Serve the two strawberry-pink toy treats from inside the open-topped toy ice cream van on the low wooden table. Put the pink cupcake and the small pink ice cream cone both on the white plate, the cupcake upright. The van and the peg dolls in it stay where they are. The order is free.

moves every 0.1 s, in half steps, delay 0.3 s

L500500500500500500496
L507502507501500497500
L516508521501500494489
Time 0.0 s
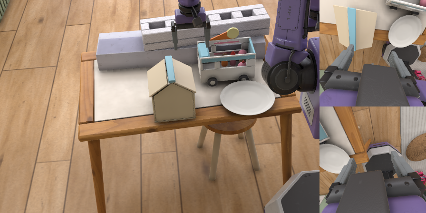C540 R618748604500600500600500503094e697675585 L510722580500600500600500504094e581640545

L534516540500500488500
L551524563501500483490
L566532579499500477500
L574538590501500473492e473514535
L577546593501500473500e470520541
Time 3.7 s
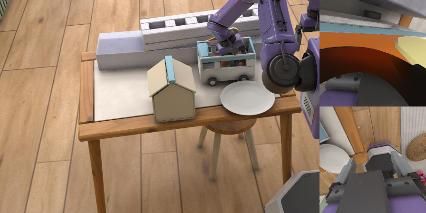C540 R618748604500600500600500503094e697675585 L561779625543590502590456503047e569668577

L500500500500500500497
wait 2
L498484501e509494496
L497466502
L497434502
L497408502
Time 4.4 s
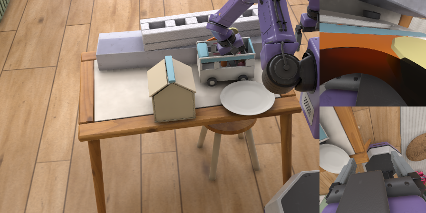C540 R618748604500600500600500503094e697675585 L561779626544590502590456503043e568668577

L498388504e512444456
L497378502e514444452
L500384486e517442446
L503396460e519438437
L510432424e527440432
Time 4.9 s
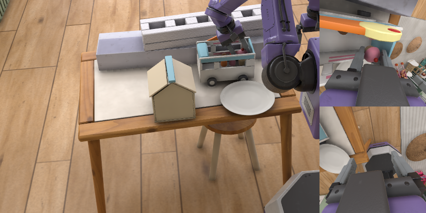C540 R618748604500600500600500504094e697675585 L560762626543590502590457503043e571660572

L515468395e532446431
L518500378e534456435
L517518376e531466441
L515540385e524480460
L514564397e512494485
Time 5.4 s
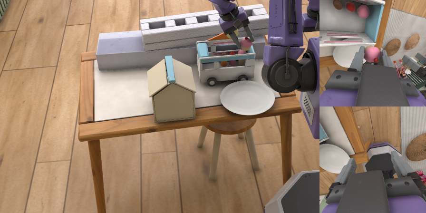C540 R618748604500600500600500503094e697675585 L562745613543590502590457503043e576648558

L513590417e496512519
L509608437e480526546
L507618452e466538565
L505616461e458548571
L503600472e461548564
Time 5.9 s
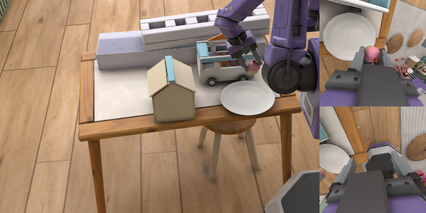C540 R618748604500600500600500503094e697675585 L565757591544590502590456503043e581643551

L501580483
L500556493
L501536497
hold
L500506500
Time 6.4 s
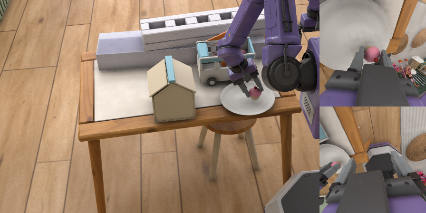C540 R618748604500600500600500503094e697675585 L566780584544590502590456503043e572653565

hold
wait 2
L500498500500500500511
hold
hold
L500500500
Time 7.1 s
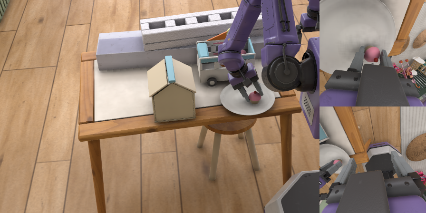C540 R618748604500600500600500503094e697675585 L566783584544590502590456503043e570656568

hold
L500498500
L497494499
L491482501
L486468500
L479446504503506505500e527468465
L478428510507516510500e546460453
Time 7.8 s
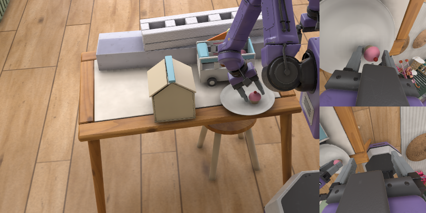C540 R618748604500600500600500503094e697675585 L566782584544590502590456503054e570656567

L482422517511526517500e562460445
L488426522515532519500e553460439
L495432525516536521500e542464437
L497434528516538521500e528464434
L497434528517538522500e524468434
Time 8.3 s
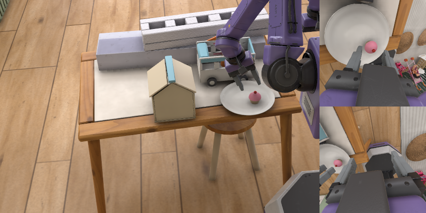C540 R618748604500600500600500503094e697675585 L562769586538593502592463492054e576649560

L496436531517538522500e518472436
L496442534517538522500e507476441
L497450540517538522497e505484453
L497462547517538522500e503490472
L498474556517538522497e498494489
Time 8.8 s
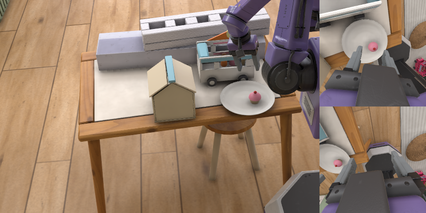C540 R618748604500600500600500503094e697675585 L561755592522597505591481462054e584641546

L499486565517538522497e497500507
L498496570517538522497e500508519
L498500573517536522497e501512523
L501500574517538522497e492510524
L501500574517536522497
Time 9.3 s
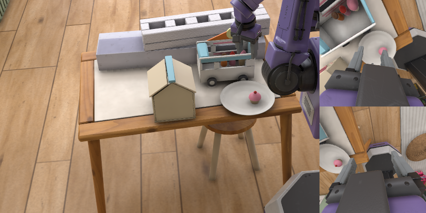C540 R618748604500600500600500503094e697675585 L560748603508599513577502437046e585639540

L502502575519538521497
L500514577519536521497
L500530577516534521500
L498558566513526516500
L496578553509518511500
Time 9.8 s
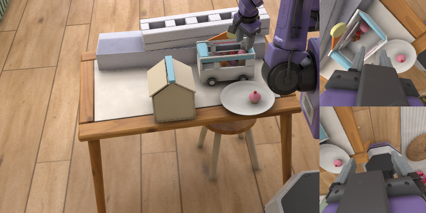C540 R618748604500600500600500503094e697675585 L560749620497597524554522419039e584641545

L497580535506510506500
L496564524
L499538513
hold
hold
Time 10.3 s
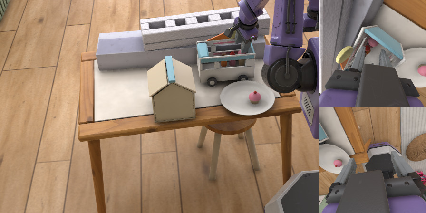C540 R618748604500600500600500504094e697675585 L559762632492594532538533413039e581648558

hold
L501510502
L502522506
L502534511500502500500
L500536512
L499530510
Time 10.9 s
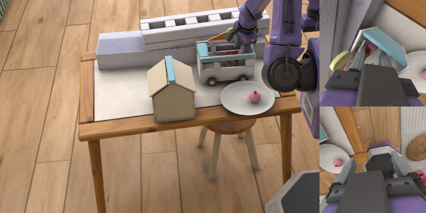C540 R618748604500600500600500503094e697675585 L559765633492594533538533414039e580651562

L500522507
hold
hold
hold
L500500500501500502497
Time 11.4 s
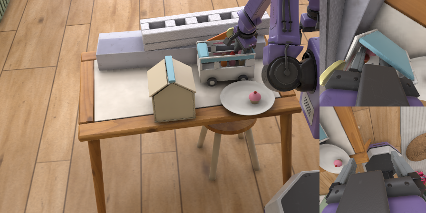C540 R618748604500600500600500504094e697675585 L559772635492594533537533413039e578655567

hold
L500500500500500500497
hold
L500500500500500500497
hold
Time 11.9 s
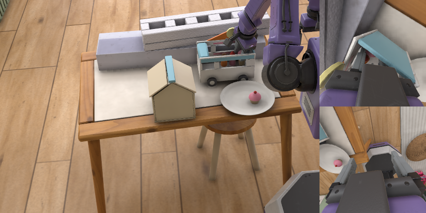C540 R618748604500600500600500503094e697675585 L559773636491594533537534413035e578656567

hold
hold
L498484494
L496468491
L495442484
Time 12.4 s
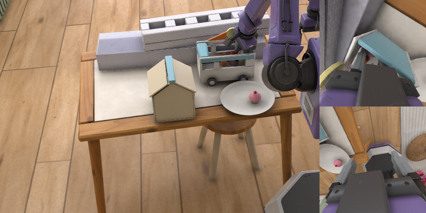C540 R618748604500600500600500503094e697675585 L559773636492594533537534413034e578656567

L494426480e513460451
L491404479e518452436
L491390475e517450424
L488384467499508498500e505446416
L487394458499518498500e488448412
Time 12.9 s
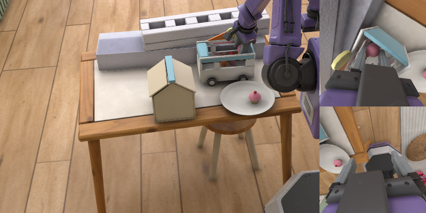C540 R618748604500600500600500503094e697675585 L558763633491594533537534413034e579651561

L488428448500530500497e463456421
L489464443500538500500e443466435
L491492439500544500500e433474446
L491502439497546499500e457482456
L491504439497544499500e521494474
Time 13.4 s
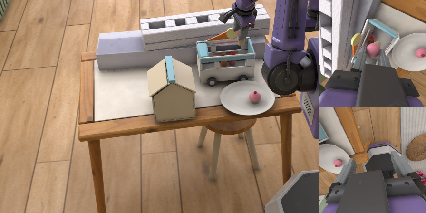C540 R618748604500600500600500504094e697675585 L556742624495594534527534410034e579640544

L492502441498542501500e569502488
L493502445500542500500e579508496
L493506445502546499500e557508499
L492522443502546499500e513504501
L490540444502546499500e470496505
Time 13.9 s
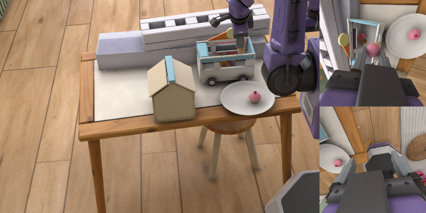C540 R618748604500600500600500504094e697675585 L554742612506594533499533406034e576636535

L492566448500546500500e428496518
L493588452498544501500e362500519
L495608456498542501500e307518516
L496616462500540500500e285544514
L497610471502532499500e322562524
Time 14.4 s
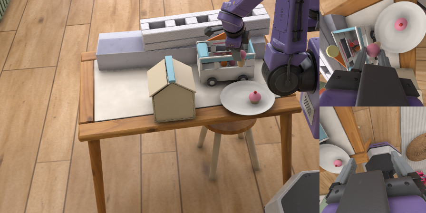C540 R618748604500600500600500503094e697675585 L552750599518594529465534413034e577636536

L500594481502522499500e377564531
L501566490e428548528
L501544494501504502500e459534522
L499522498e479518511
L500510500e492508505
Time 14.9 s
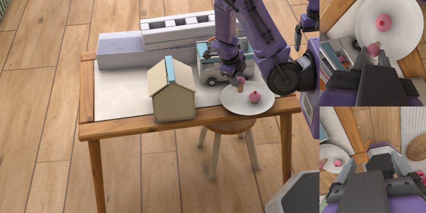C540 R618748604500600500600500504094e698675585 L552771593525594524445534424034e539645540

Le498502501
hold
hold
L500498500500500500516
hold
hold
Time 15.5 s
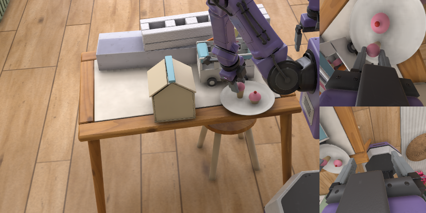C540 R618749604500600500600500503094e697675585 L552777592525594524444534425034e533650543

hold
hold
L499498498
L499496498
L498486497e501492487
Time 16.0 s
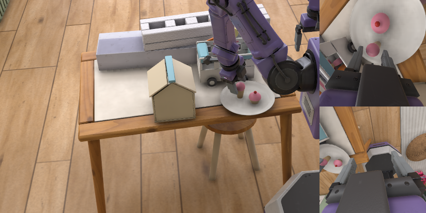C540 R618748604500600500600500503094e697675585 L552777592525594524444534425050e533650543

L496474498e504486476
L496448501e514472455
L495422503498500501528
L495402515e581444452
L498398530498500501539e622444478
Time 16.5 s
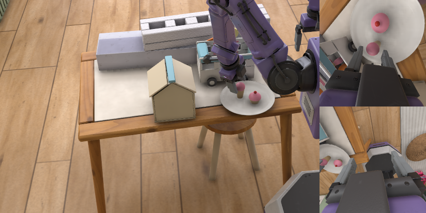C540 R618748604500600500600500503094e697675585 L551775592525594524444534425050e534648541

L502412539e620458500
L504436538e588476507
L502462525e547490505
L499484513e518498502
Le504500502
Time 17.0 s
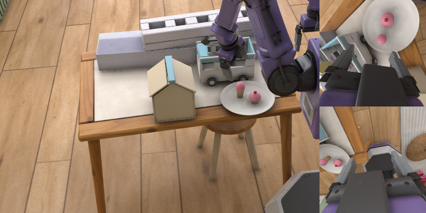C540 R618748604500600500600500504094e697675585 L551756596524594524444533424094e551638533

L501500502502500499500
L500500500
hold
hold
hold
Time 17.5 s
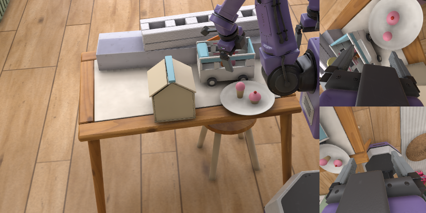C540 R618748604500600500600500504094e697675585 L551751599524594524444534425094e557637534

hold
hold
hold
hold
hold
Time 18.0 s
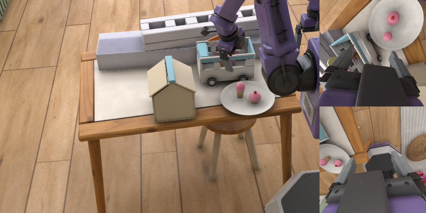C540 R618748604500600500600500503094e697675585 L551751599525594524444534425094e557637534

hold
hold
hold
hold
hold
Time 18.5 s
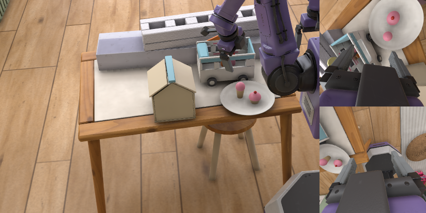C540 R618748604500600500600500503094e697675585 L551751599525594524444534425094e557637534

done
